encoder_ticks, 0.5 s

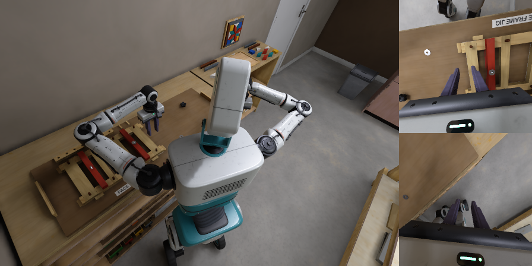R joints 108 70 -90 122 -76 101 -101, 359 -300 156, 0 0 -100, -43 -90 0, 35. L joints 95 39 -83 106 96 -99 -89, 433 156 126, 0 0 -100, -39 92 0, 37. Torso joints 370. Base. Camera -300 267 984, 57 -31 -76, -36 -93 11
3273,2844,1028,3440,1186,3196,899,35,3125,2494,1104,3255,3144,924,1033,37,370,0,0,2048

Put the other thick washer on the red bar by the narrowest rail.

3272,2844,1028,3440,1186,3196,899,35,3130,2237,1087,3124,3135,950,1156,37,371,0,0,2048
